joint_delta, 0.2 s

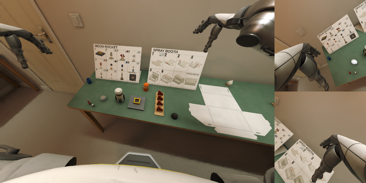R joints 56 72 -27 125 57 -71 51, 659 -269 412, 37 13 -92, 90 20 39, 104, tips 9 -10 133, 25 112 135, 6 113 135, -11 113 131. L joints 8 85 31 128 87 -95 38, 470 481 384, 0 0 -100, -100 0 0, 104, tips 9 10 133, 25 -112 135, 7 -113 135, -11 -113 131. Torso joints 639. Base. Camera 132 8 595, 65 6 -76, 9 -100 0

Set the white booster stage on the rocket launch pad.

R497511512512563390530500t500500500i500500500m500500500r500500500 L499499499501499500500500
